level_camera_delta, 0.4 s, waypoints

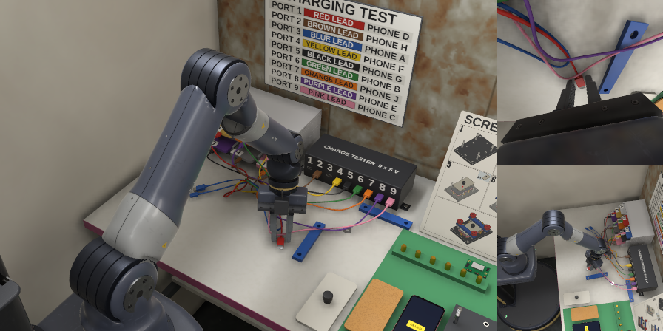R 60 961 945, -3 96 -28, 99 -1 -12, 23. Base. Camera 980, -1 62 78, 100 2 0

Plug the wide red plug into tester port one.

R500506500500500500500 B500500500
